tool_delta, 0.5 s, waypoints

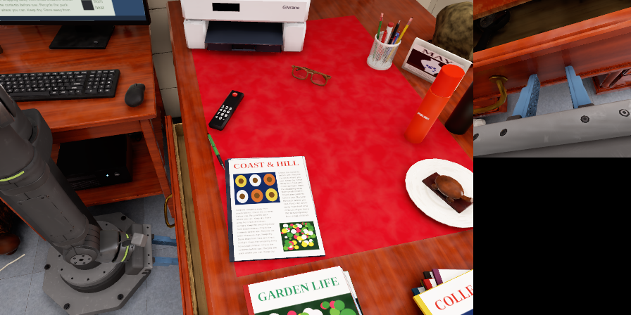R -162 811 340, 80 58 16, 19 0 -98, 40. Camera 838, -1 78 62, 100 1 0

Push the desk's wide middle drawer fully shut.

R544500560500501500500
